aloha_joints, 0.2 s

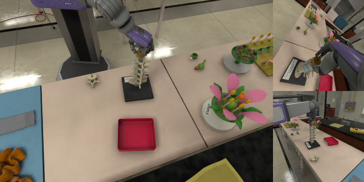R joints -39 96 167 29 -72 -52, 535 522 1070, -1 0 -100, 3 100 0, 31, tips 15 24 123, 24 70 123, 6 68 122, -7 28 65, -17 31 56. Torso joints 705. Base. Camera 1023 482 1551, -51 4 -86, -1 100 6
[-0.687, 1.674, 0.167, 0.502, -1.259, -0.909, 0.33, 0.015, 0.024, 0.123, 0.024, 0.070, 0.123, 0.006, 0.068, 0.122, -0.007, 0.028, 0.065, -0.017, 0.031, 0.056, 0.705, 0.000, 0.000, 0.000]

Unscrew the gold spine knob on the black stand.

[-0.756, 1.679, 0.129, 0.195, -1.056, -0.323, 0.47, 0.016, 0.017, 0.122, 0.024, 0.077, 0.123, 0.006, 0.076, 0.122, -0.009, 0.029, 0.071, -0.017, 0.031, 0.064, 0.705, 0.000, 0.000, 0.000]
